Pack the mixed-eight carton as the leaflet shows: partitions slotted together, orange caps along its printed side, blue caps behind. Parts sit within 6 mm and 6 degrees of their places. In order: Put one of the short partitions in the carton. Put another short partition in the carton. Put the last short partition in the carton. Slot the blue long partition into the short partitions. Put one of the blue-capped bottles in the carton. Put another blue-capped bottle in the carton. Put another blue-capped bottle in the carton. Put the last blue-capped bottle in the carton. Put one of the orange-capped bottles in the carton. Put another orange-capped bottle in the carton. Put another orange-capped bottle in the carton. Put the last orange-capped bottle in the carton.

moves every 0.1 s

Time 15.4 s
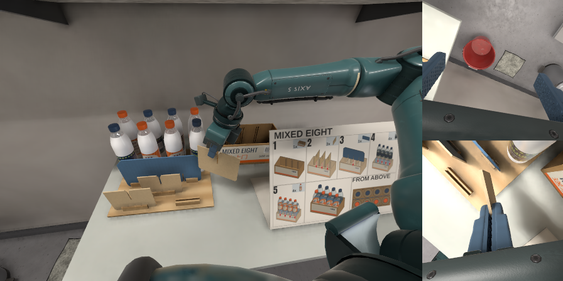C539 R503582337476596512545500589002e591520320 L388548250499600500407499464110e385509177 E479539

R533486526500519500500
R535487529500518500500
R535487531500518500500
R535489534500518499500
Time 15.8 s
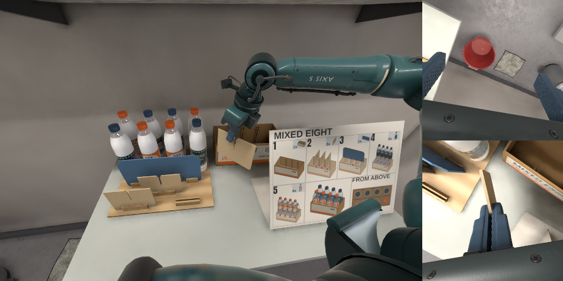C539 R518576349480596517567500574002e600522314 L388548250499600500407499464110e385509177 E479539

R535491536500518499500
R534494537500518500500e507500494
R533496536500518500500
R532498534501518500500
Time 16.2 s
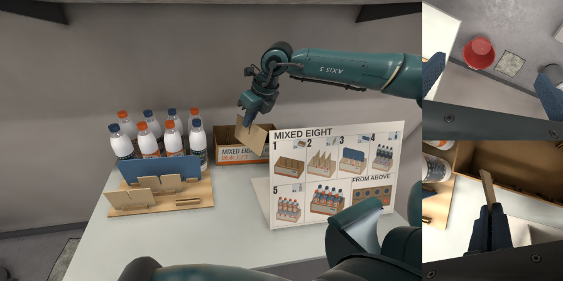C539 R530573363485597521583501556002e603522311 L388548250499600500407499464110e385509177 E479539

R531500533501518499500
R531502533500519499500
R530504533500518500500
R530505534500518500500
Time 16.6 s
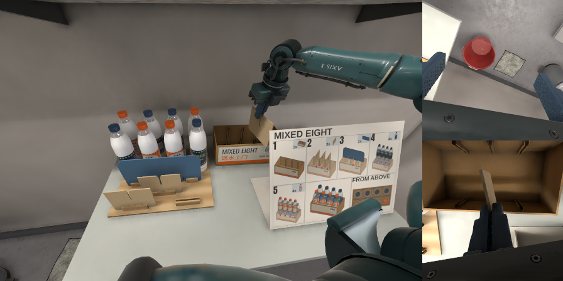C539 R545574379492597524596500529002e603524312 L388548250499600500407499464110e385509177 E479539

R530506534501518500500
R525506528501514499500e493498505
R520505521501510500500
R510502511500506500500
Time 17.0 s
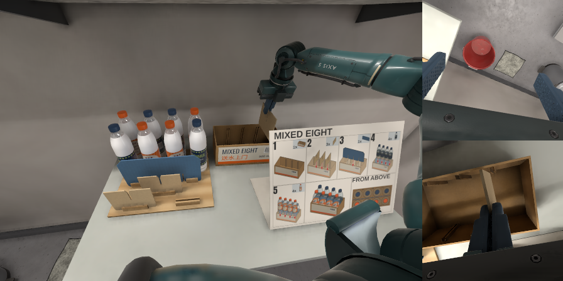C539 R556576391498597526600500508002e600524314 L388548250499600500407499464110e385509177 E479539

hold
R500500500
hold
R500500500
R498502502500499500500
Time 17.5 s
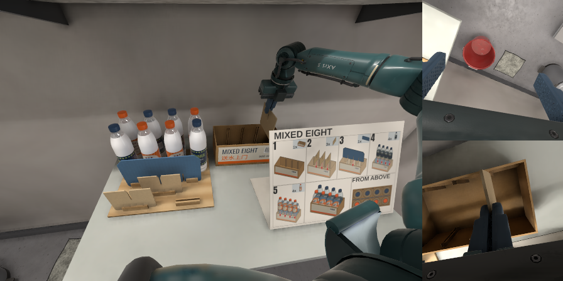C539 R557576392499597526600500506002e600524315 L388548250499600500407499464110e385509177 E479539

R496505503500498500500
R496510502
R498514501
R500519500
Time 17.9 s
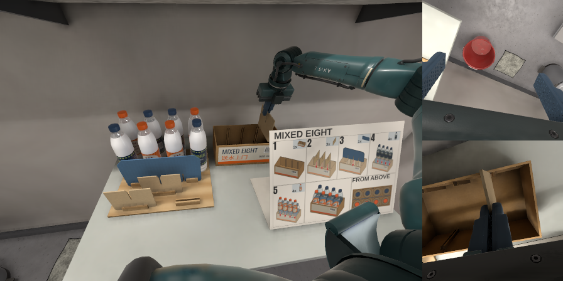C539 R556579393498597526600500508002e599525316 L388548250499600500407499464110e385509177 E479539

R501524500
R500529500
R500533500
R500534500
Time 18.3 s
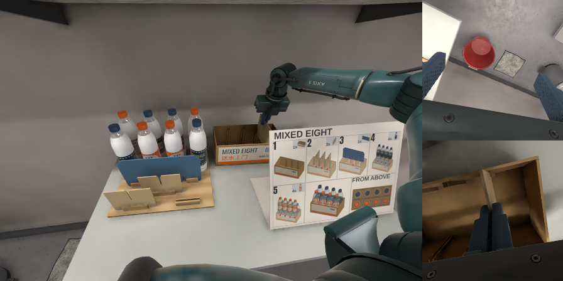C539 R556592393498597526600500508002e599529316 L388548250499600500407499464110e385509177 E479539

R501533500
R500528500501500500500
R500522501
R500514500
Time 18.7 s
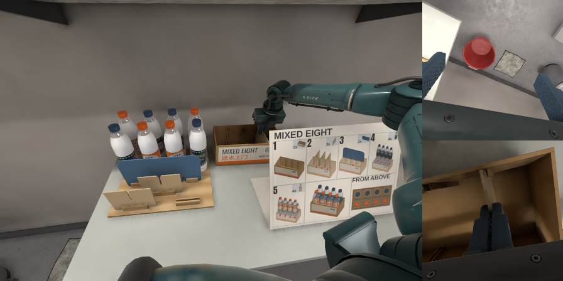C539 R556604393498596526600500508002e598533318 L388548250499600500407499464110e385509177 E479539

R500509500
hold
hold
hold
